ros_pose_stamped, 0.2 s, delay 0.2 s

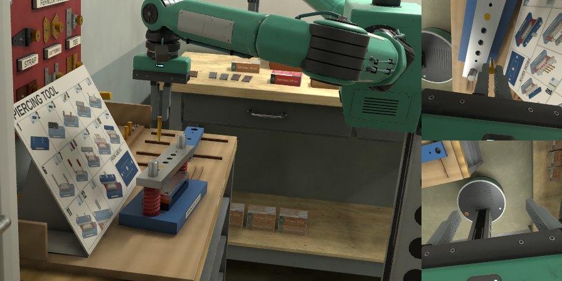R 409 -202 341, 0 1 -100, 0 -100 -1, 110. L 530 456 215, 0 0 -100, 100 3 0, 10. Base. Camera 253 1670 566, 13 -94 -31, -99 -16 6
right_pose: {position: {x: 0.4091, y: -0.2017, z: 0.3412}, orientation: {x: -1.000, y: 0.000, z: -0.001, w: 0.003}}
right_gripper: {position: 0.1100}
left_pose: {position: {x: 0.5305, y: 0.4557, z: 0.2152}, orientation: {x: 0.697, y: 0.717, z: 0.000, w: 0.002}}
left_gripper: {position: 0.0097}
base: {forward: 0.0000, left: 0.0000, turn_left: 0.000}

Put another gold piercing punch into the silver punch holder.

right_pose: {position: {x: 0.4091, y: -0.2014, z: 0.3413}, orientation: {x: -1.000, y: 0.000, z: -0.001, w: 0.003}}
left_pose: {position: {x: 0.5042, y: 0.5010, z: 0.2020}, orientation: {x: 0.697, y: 0.717, z: 0.000, w: -0.001}}
left_gripper: {position: 0.0000}
